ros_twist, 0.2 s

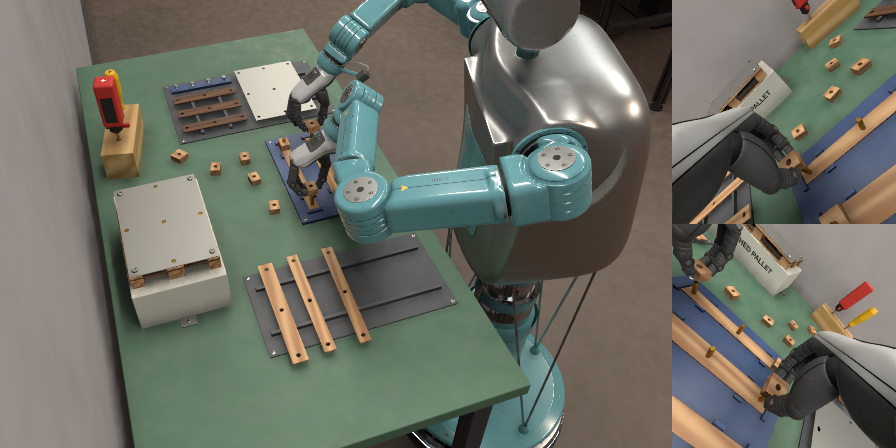R 450 -279 66, -2 -1 -100, 95 30 -2, 25, tips 15 23 125, 22 62 125, 4 63 125. L 454 -62 64, 0 0 -100, -96 -28 0, 17, tips 15 -28 124, 21 -60 125, 4 -61 125. Base. Camera 447 1015 1016, -3 -71 -70, -100 4 0

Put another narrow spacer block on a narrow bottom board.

right_twist: {linear: {x: -0.002, y: -0.001, z: -0.021}, angular: {x: 0.00, y: 0.00, z: 0.00}}
right_gripper: {position: 0.009}
right_thumb: {thumb_x: 0.000, thumb_y: 0.000, thumb_z: 0.000}
right_index: {index_x: 0.000, index_y: 0.000, index_z: 0.000}
right_middle: {middle_x: 0.000, middle_y: 0.000, middle_z: 0.000}
left_twist: {linear: {x: 0.000, y: -0.012, z: -0.037}, angular: {x: -0.01, y: 0.00, z: 0.04}}
left_gripper: {position: 0.002}
left_thumb: {thumb_x: 0.000, thumb_y: 0.000, thumb_z: 0.000}
left_index: {index_x: 0.000, index_y: 0.000, index_z: 0.000}
left_middle: {middle_x: 0.000, middle_y: 0.000, middle_z: 0.000}
cmd_vel: {linear: {x: 0.000, y: 0.000}, angular: {z: 0.00}}
